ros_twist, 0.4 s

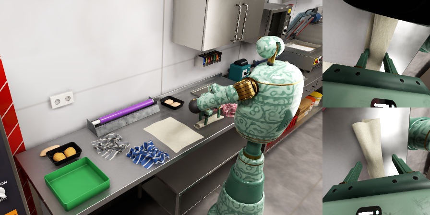R 390 -37 58, -14 1 -99, -99 -1 14, 86. L 393 82 35, 4 0 -100, -100 -1 -4, 40. Base. Camera -657 1504 1105, 64 -60 -48, -67 -74 3

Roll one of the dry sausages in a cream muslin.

right_twist: {linear: {x: -0.013, y: 0.001, z: 0.005}, angular: {x: 0.01, y: -0.47, z: 0.00}}
right_gripper: {position: 0.086}
left_twist: {linear: {x: 0.002, y: 0.000, z: 0.000}, angular: {x: 0.01, y: 0.51, z: 0.00}}
left_gripper: {position: 0.038}
cmd_vel: {linear: {x: 0.000, y: 0.000}, angular: {z: 0.000}}
